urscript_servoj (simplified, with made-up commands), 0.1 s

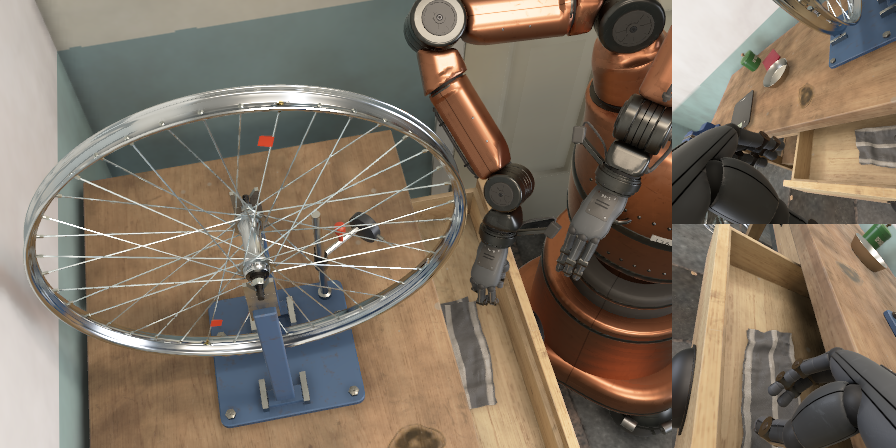R joints 51 68 44 123 41 -46 -89, 436 -152 847, -14 12 -98, 99 6 -13, 20, tips 13 23 104, 20 55 105, 5 56 105, -8 34 56. L joints -87 53 -65 121 42 12 -3, 428 -42 1091, 0 0 -100, -100 0 0, 81, tips 13 10 103, 18 -89 104, 3 -89 105, -11 -90 102. Torso joints 201. Camera 1194 105 2245, -43 -35 -83, -57 82 -5
right: servoj([0.8955, 1.1805, 0.7751, 2.1488, 0.7198, -0.8098, -1.5454])
right: rq_move(193)
right: set_thumb([0.013, 0.023, 0.104])
right: set_index([0.020, 0.055, 0.105])
right: set_middle([0.005, 0.056, 0.105])
right: set_ring([-0.008, 0.034, 0.056])
left: servoj([-1.5145, 0.9202, -1.1277, 2.1176, 0.7298, 0.2176, -0.0591])
left: rq_move(0)
left: set_thumb([0.013, 0.010, 0.103])
left: set_index([0.018, -0.089, 0.104])
left: set_middle([0.003, -0.089, 0.105])
left: set_ring([-0.011, -0.090, 0.102])
set_torso([0.201])

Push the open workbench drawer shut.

right: servoj([0.8840, 1.2732, 0.7961, 2.2555, 0.5360, -1.0766, -1.3479])
right: set_thumb([0.013, 0.024, 0.105])
left: servoj([-1.5169, 0.9197, -1.1318, 2.1163, 0.7285, 0.2218, -0.0586])
set_torso([0.200])
